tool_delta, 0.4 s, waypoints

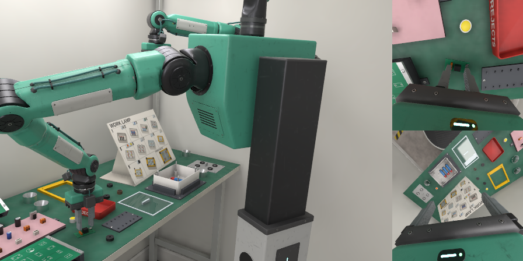R -156 137 1444, 0 100 0, -86 0 -52, 110. L -328 602 1048, 1 100 0, 73 0 68, 30. Base. Camera 635, 1 24 97, 100 -6 0

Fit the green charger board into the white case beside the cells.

R500500500500500500500 L500500512500500500500 B500500500
